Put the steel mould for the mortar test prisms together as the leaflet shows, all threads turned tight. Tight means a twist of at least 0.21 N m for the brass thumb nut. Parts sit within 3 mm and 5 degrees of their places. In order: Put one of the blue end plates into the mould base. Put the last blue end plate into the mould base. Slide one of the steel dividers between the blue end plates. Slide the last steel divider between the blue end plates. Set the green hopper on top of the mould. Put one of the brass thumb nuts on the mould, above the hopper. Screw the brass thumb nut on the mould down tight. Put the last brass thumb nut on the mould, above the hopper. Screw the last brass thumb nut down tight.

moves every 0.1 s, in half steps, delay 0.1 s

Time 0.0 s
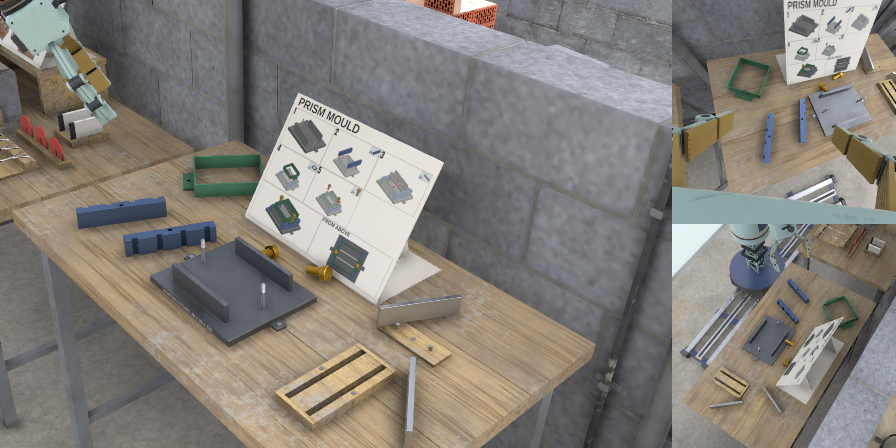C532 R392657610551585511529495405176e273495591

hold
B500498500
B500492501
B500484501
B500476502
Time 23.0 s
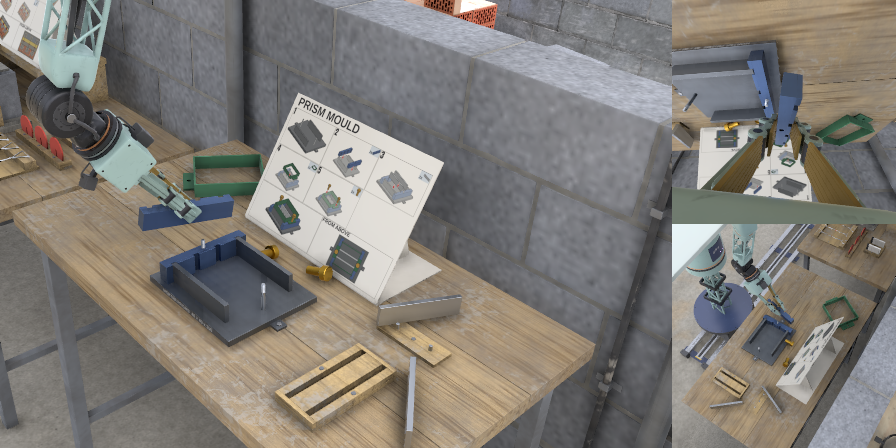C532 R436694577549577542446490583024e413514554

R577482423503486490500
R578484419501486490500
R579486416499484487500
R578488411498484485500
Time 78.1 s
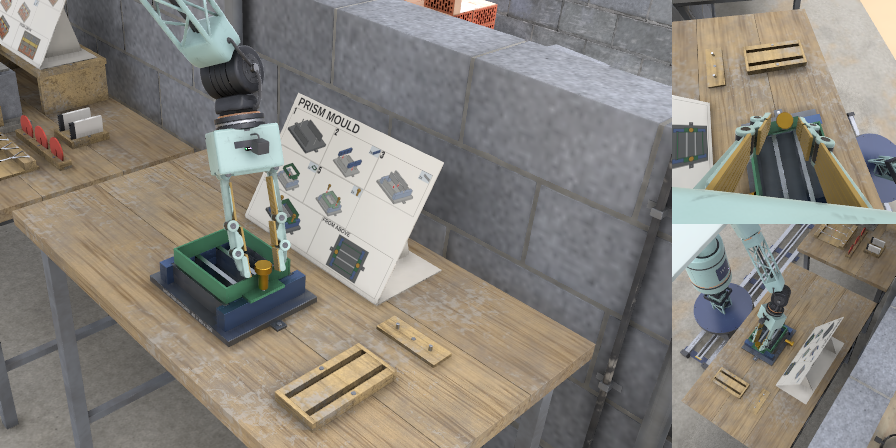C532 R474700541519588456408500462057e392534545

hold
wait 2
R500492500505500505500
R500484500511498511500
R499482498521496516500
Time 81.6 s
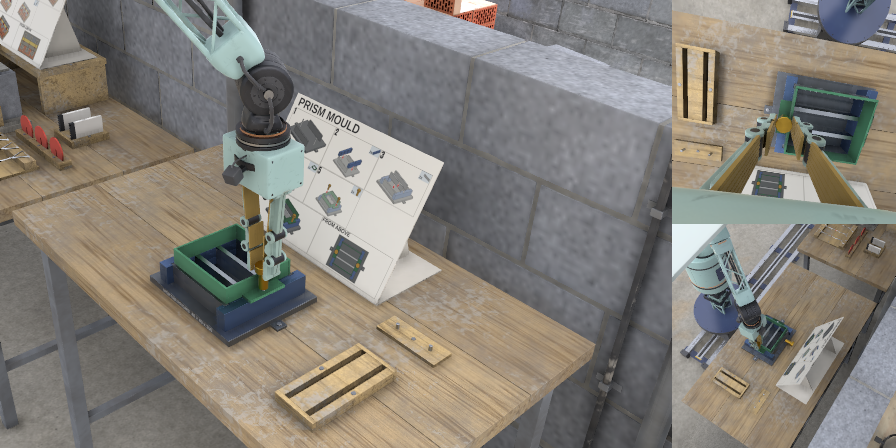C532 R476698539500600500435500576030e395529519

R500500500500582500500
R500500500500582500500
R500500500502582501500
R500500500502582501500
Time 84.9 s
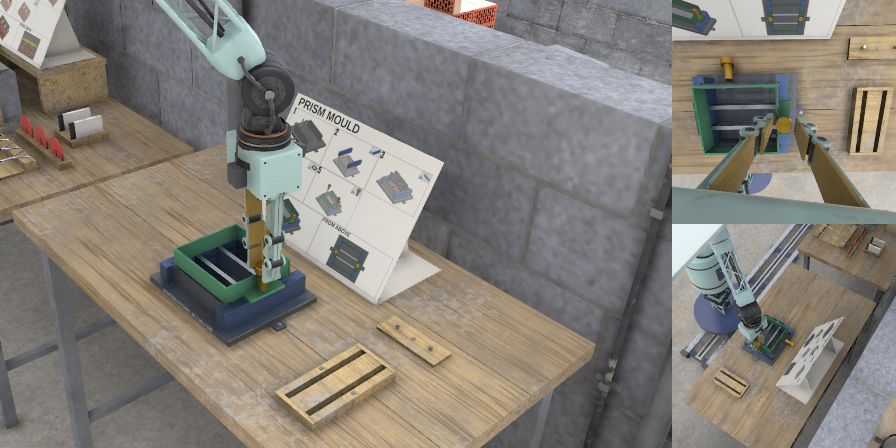C532 R476698539500600500562500421043e396529519

R500500500500418500500
R500500500500418500500
R500500500500418500500
R500500500500420500500
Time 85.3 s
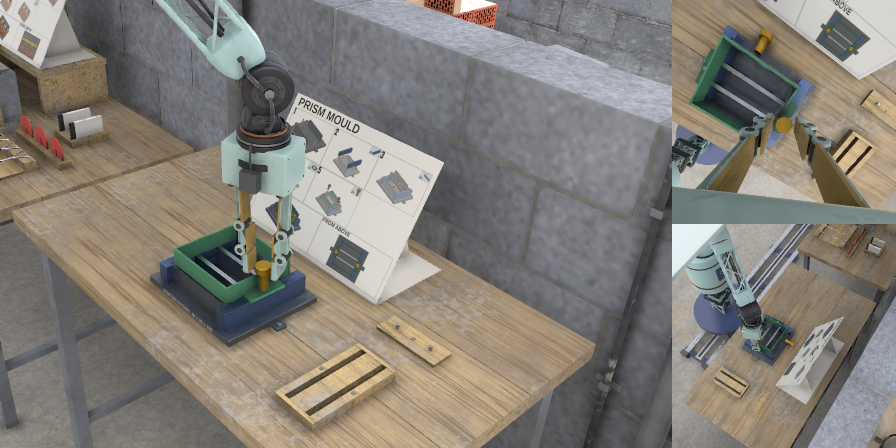C532 R476698539500600500596500471043e396529519

R498500499500420500500
R500500500500418500500
R500500500500418500500
R500500500500418500500
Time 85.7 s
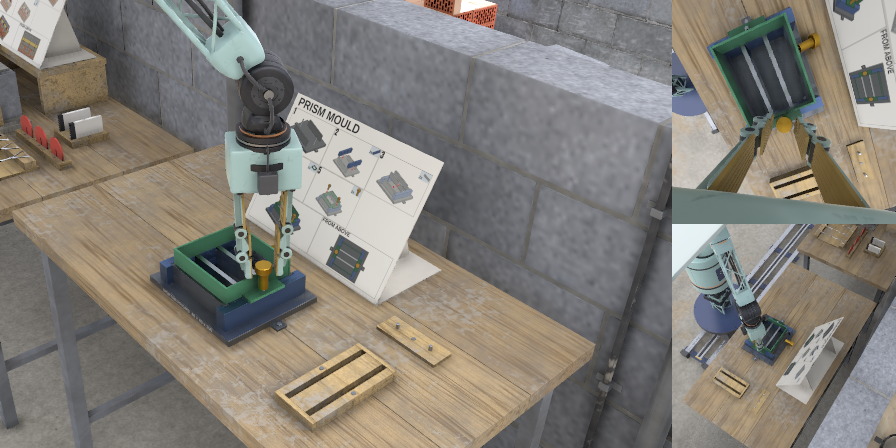C532 R475698539500600500595500530043e395529519

R500500500500420500500
R500500500500420500500
R500500500500418500500
R500500500500418500500
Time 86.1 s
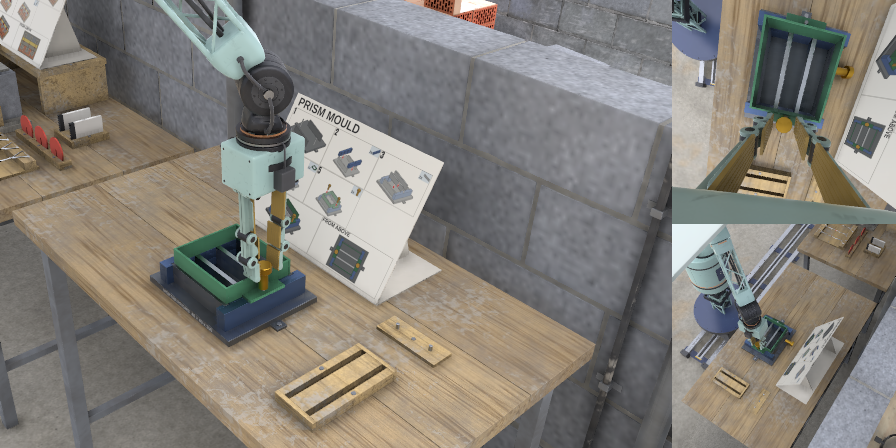C532 R476698539500600500562500579043e395529519

R500500500500418500500
R500500500500418500500
R500500500500420500500
R500500500500420500500
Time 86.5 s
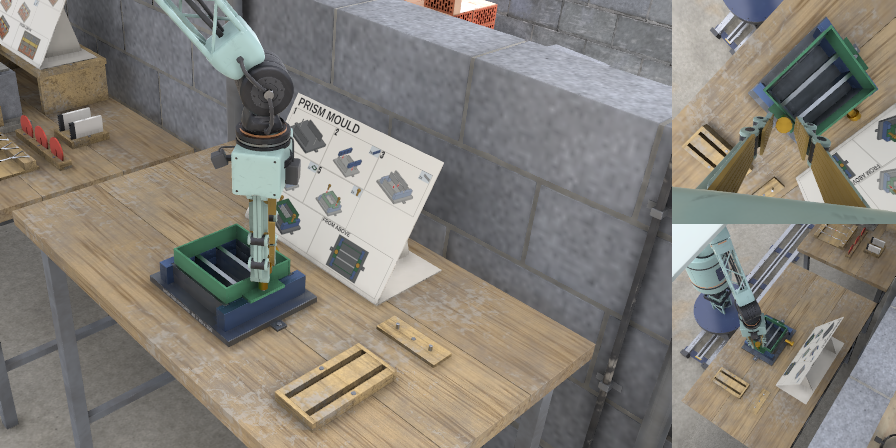C532 R475698539500600500505500600043e395529519

R500500500500418500500
R500500500500418500500
R500500500500418500500
R500500500500420500500
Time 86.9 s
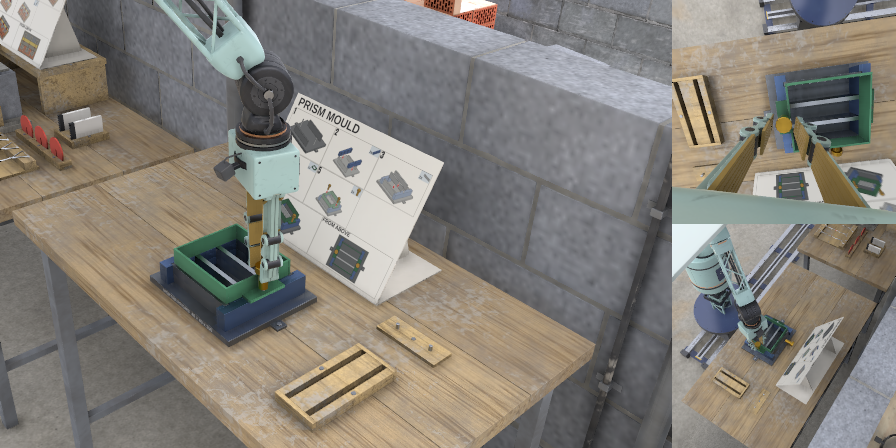C532 R475698539500600500447500585043e395529519

R500500500500420500500
R500500500500418500500
R500500500500418500500
R500500500500418500500
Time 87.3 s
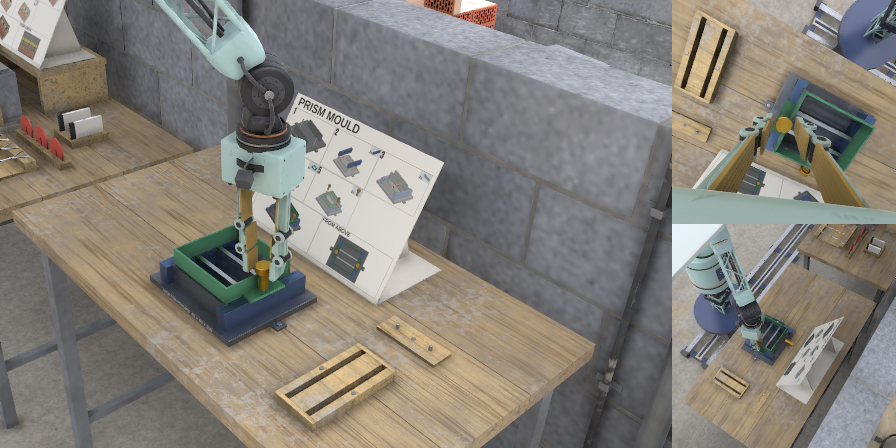C532 R475698539500600500408500540043e396529519

R500500500500418500500
R500500500500420500500
R500500500500420500500
R500500500500418500500
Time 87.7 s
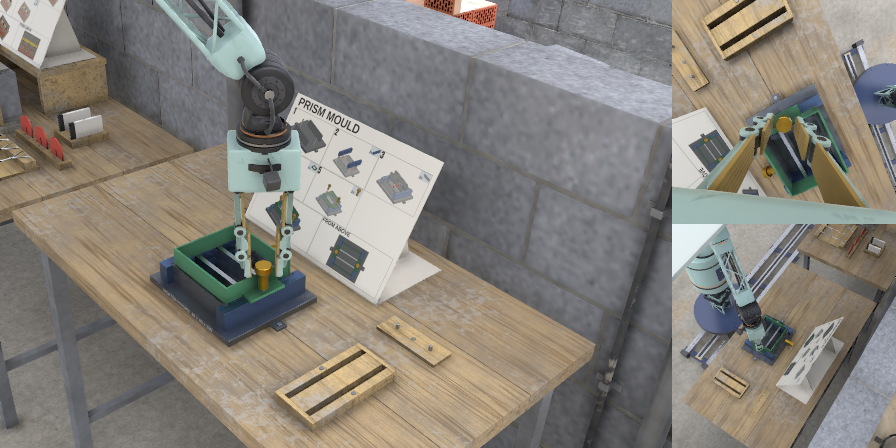C532 R476698539500600500402500481043e396529519

R500500500500418500500
R500500500500418500500
R500500500500420500500
R500500500500420500500
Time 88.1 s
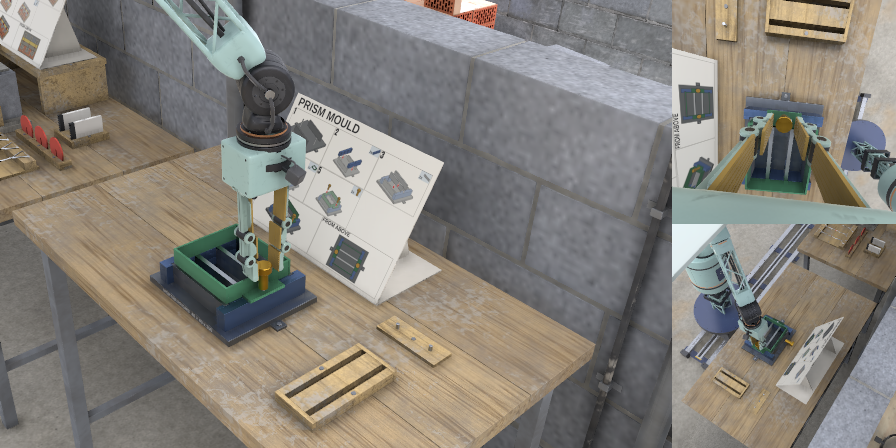C532 R476698539500600500430500428043e396529519

R500500500500418500500
R500500500500422500500
R500500500500436500500
R500500500500456500500
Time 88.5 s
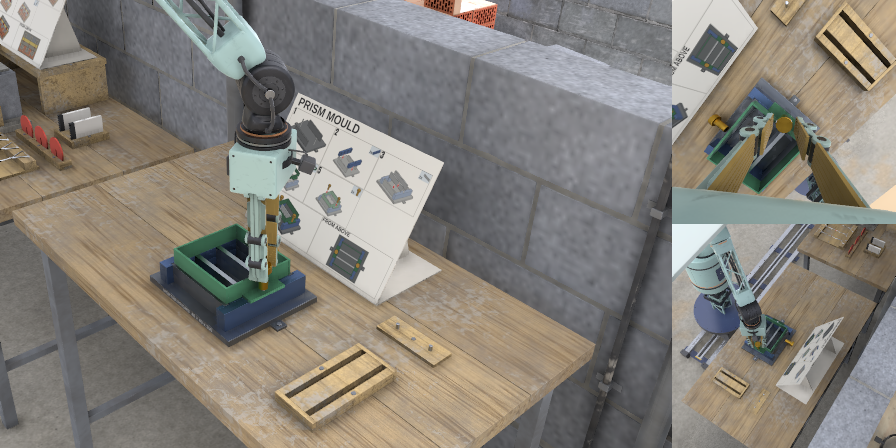C532 R476698539500600500482500402043e396529519

R500500500500478500500
hold
hold
R500500500500500500460
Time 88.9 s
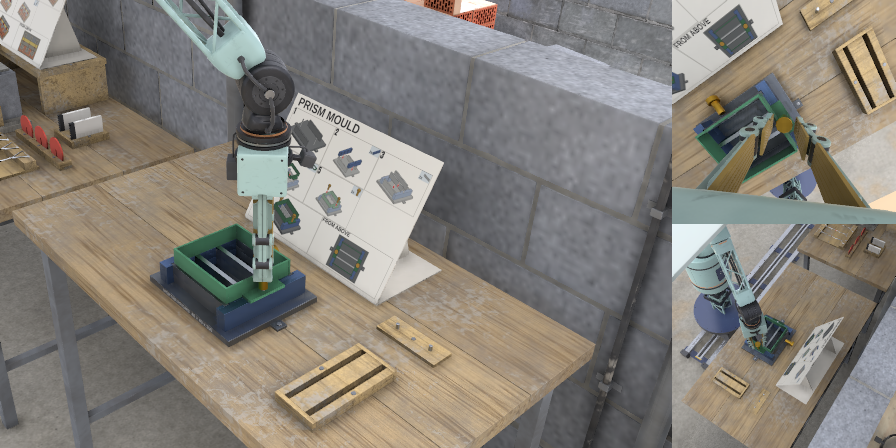C532 R476698539500600500503500400043e396529519

R500500500500500500460
R500500500500500500460
R500500500500500500461
hold
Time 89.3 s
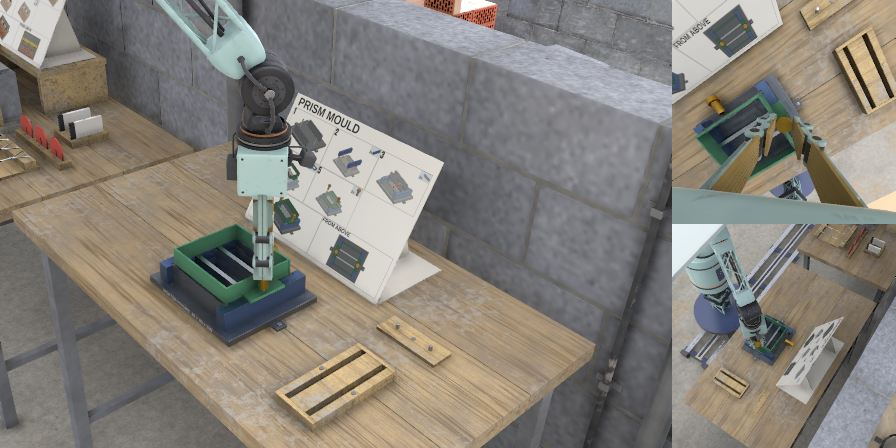C532 R476698539500600500503500400031e396529519

hold
R500500500500506500500
R500500500500534500500
R500500500500566500500
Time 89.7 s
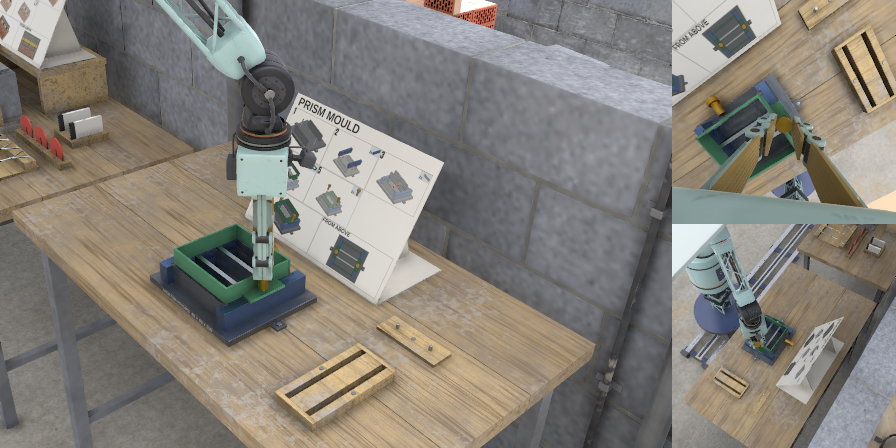C532 R476698539500600500499500400030e396529519

R500500500500582500500
R500500500501584498500
R500500500501584498500
R500500500500584500500
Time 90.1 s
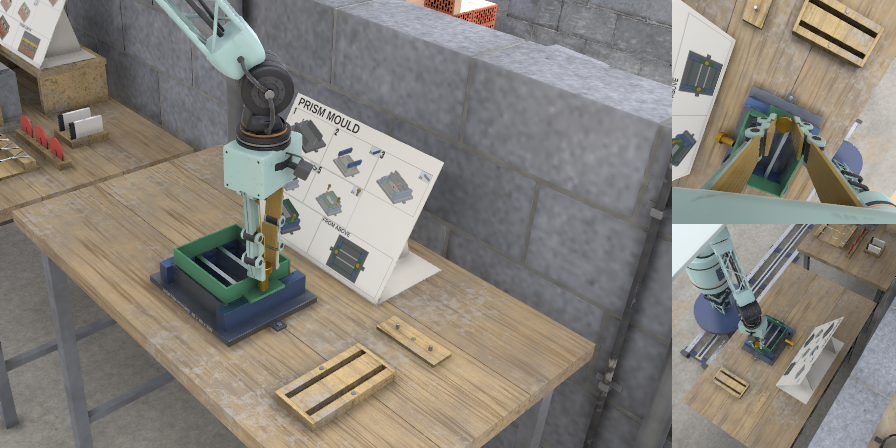C532 R476698539500600500443500418030e396529519

R500500500502584501500
R500500500502586501500
R500500500500586500500
R500500500500584500500
